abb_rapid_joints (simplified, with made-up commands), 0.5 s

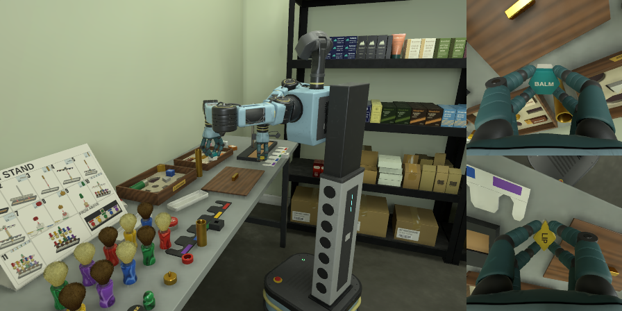R joints 101 -3 -108 105 -84 70 151, 291 90 66, 0 0 -100, -70 71 0, 8, tips 19 -11 131, 19 13 131, -19 13 131, -19 -13 131. L joints 102 88 -103 124 -89 89 123, 375 353 124, 0 -1 -100, 5 100 -1, 22, tips 19 19 131, 19 -19 131, -19 -20 131, -19 20 131. Torso joints 699. Base. Camera -701 1247 553, 69 -66 -30, -69 -72 -1
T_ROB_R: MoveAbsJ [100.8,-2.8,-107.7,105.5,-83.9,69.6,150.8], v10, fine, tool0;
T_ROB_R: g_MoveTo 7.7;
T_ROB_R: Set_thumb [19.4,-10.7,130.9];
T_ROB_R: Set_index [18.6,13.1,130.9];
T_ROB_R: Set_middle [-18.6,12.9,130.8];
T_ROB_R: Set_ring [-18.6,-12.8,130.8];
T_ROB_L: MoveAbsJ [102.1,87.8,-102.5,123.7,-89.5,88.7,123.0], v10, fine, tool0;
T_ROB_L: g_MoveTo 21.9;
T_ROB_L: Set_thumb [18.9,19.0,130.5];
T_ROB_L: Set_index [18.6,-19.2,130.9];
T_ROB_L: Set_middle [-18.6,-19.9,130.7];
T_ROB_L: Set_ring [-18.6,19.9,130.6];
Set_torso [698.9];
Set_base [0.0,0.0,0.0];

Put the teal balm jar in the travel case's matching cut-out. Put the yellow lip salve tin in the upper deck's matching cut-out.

T_ROB_R: g_MoveTo 0.0;
T_ROB_R: Set_thumb [19.0,-1.2,126.9];
T_ROB_R: Set_index [18.6,-2.0,124.3];
T_ROB_R: Set_middle [-18.6,-2.2,124.2];
T_ROB_R: Set_ring [-18.6,1.7,124.5];
T_ROB_L: MoveAbsJ [99.4,96.7,-99.0,103.8,-90.8,90.4,110.6], v300, fine, tool0;
T_ROB_L: g_MoveTo 7.3;
T_ROB_L: Set_thumb [18.1,8.1,126.6];
T_ROB_L: Set_index [18.6,-3.0,124.6];
T_ROB_L: Set_middle [-18.6,-4.6,125.3];
T_ROB_L: Set_ring [-18.6,4.1,124.7];
Set_base [0.1,0.3,0.0];
